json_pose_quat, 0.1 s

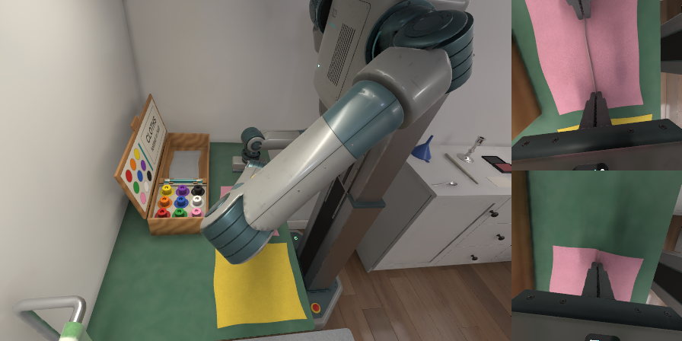R 286 -92 793, 0 0 -100, -100 4 0, 2. L 293 83 793, 0 -1 -100, -100 4 0, 2. Camera 429 639 1546, -17 -74 -65, -98 13 12
{"right": {"position": [0.286, -0.092, 0.793], "rotation": [0.000, -0.693, 0.721, 0.001], "gripper": 0.002}, "left": {"position": [0.293, 0.083, 0.793], "rotation": [0.001, 0.693, -0.721, 0.003], "gripper": 0.002}}

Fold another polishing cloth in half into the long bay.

{"right": {"position": [0.286, -0.093, 0.794], "rotation": [0.000, -0.695, 0.719, -0.001], "gripper": 0.001}, "left": {"position": [0.293, 0.083, 0.794], "rotation": [0.002, 0.695, -0.719, 0.002], "gripper": 0.001}}
